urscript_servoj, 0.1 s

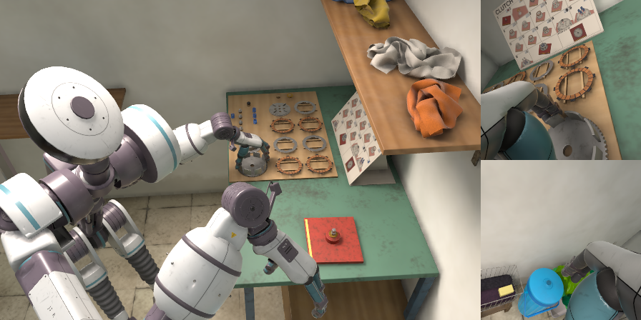R joints 108 14 -58 105 52 -114 70, 687 100 458, 0 0 -100, 100 0 0, 119, tips 21 -14 152, 30 130 154, 6 130 155. L joints -17 -1 76 135 34 -79 15, 70 667 47, -1 -1 -100, -41 -91 1, 114, tips 21 8 153, 34 -127 154, 9 -125 155. Torso joints 474. Base. Camera 959 -336 1351, -50 52 -69, 75 66 -4
servoj([1.8895, 0.2518, -1.0170, 1.8289, 0.9021, -1.9820, 1.2257]) # right
rq_move(0) # right
set_thumb([0.021, -0.014, 0.152]) # right
set_index([0.030, 0.130, 0.154]) # right
set_middle([0.006, 0.130, 0.155]) # right
servoj([-0.3003, -0.0101, 1.3200, 2.3569, 0.5926, -1.3849, 0.2604]) # left
rq_move(12) # left
set_thumb([0.021, 0.008, 0.153]) # left
set_index([0.034, -0.127, 0.154]) # left
set_middle([0.009, -0.125, 0.155]) # left
set_torso([0.474])
set_base([0.000, 0.000, 0.0000])

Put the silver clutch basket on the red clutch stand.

servoj([1.8891, 0.2529, -1.0164, 1.8301, 0.9025, -1.9819, 1.2257]) # right
servoj([-0.3095, 0.0050, 1.3398, 2.3754, 0.6135, -1.4104, 0.2741]) # left
rq_move(43) # left
set_thumb([0.022, -0.018, 0.157]) # left
set_index([0.033, -0.113, 0.157]) # left
set_middle([0.009, -0.114, 0.155]) # left
